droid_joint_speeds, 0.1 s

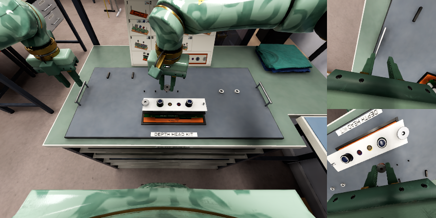R joints 115 14 -103 96 -106 94 -118, 473 -13 119, 0 1 -100, 18 98 1, 23. L joints 90 61 -75 103 127 -120 -90, 499 335 108, -1 1 -100, 13 -99 -1, 34. Torso joints 254. Base. Head 0 58. Camera 171 0 453, 53 0 -85, 0 -100 0

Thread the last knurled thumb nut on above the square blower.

[0.22, 0.72, -0.06, 0.83, 0.05, -0.05, -0.82, 1.00, 0.01, -0.01, -0.01, 0.00, 0.00, -0.01, 0.02, 0.69, 0.000, 0.000, 0.000, 0.00, 0.00, 0.00]
